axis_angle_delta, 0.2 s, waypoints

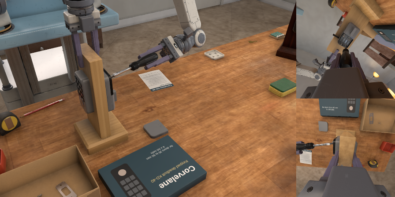R 711 8 285, 1 0 -100, 0 -100 0, 35. L 695 196 220, 19 -98 -2, 75 16 -64, 29. Camera 1365 -194 649, -69 41 -60, 52 86 -1

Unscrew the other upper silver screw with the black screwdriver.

right position: -0.2 0.2 -0.7; rotation: -0.18 0.79 0.58 0.5; gripper: 2.5
left position: 0.1 -0.4 0.3; rotation: -0.22 0.98 0.02 42.6; gripper: 1.9
